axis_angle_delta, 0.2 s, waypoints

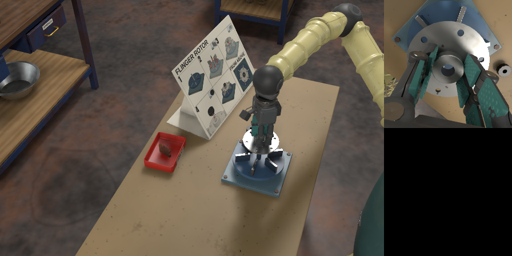R 553 -122 981, -1 -1 -100, 54 -84 1, 39. Base. Camera 361 902 2030, 28 -66 -70, -93 -37 -2

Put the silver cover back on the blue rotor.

position: 0.0 -0.1 -1.4; rotation: 0.91 -0.41 0.01 0.6; gripper: 0.1
